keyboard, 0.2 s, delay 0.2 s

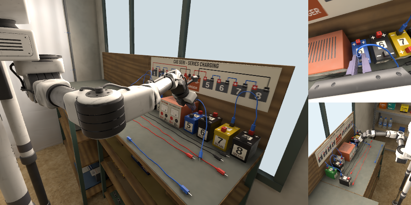R 206 259 688, 56 70 45, 63 0 -78, 13. Base. Camera 410, 1 33 94, 100 -4 0

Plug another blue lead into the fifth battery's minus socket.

> f7 j1 x13
